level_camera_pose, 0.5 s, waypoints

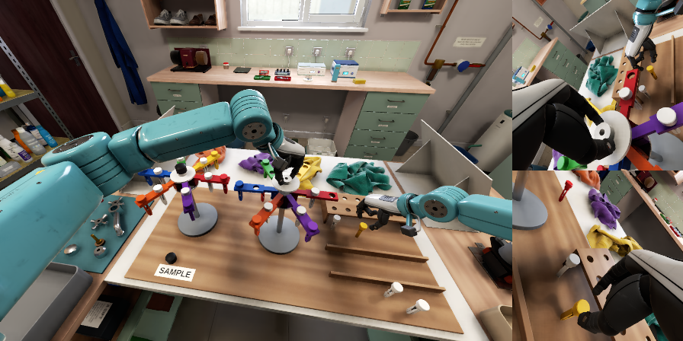R 359 525 357, 0 100 0, -44 0 90, 18, tips 16 24 125, 15 70 125, 6 43 74. L 80 339 364, -1 100 1, -80 0 -60, 12, tips 15 -29 124, 16 -67 125, 6 -44 65. Base. Head 8 41. Camera 630, 0 65 76, 100 0 0
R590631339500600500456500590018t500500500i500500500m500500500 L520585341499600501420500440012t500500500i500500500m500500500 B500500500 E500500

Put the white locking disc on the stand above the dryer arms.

L520588341499600501420500440000t500496499i500503499
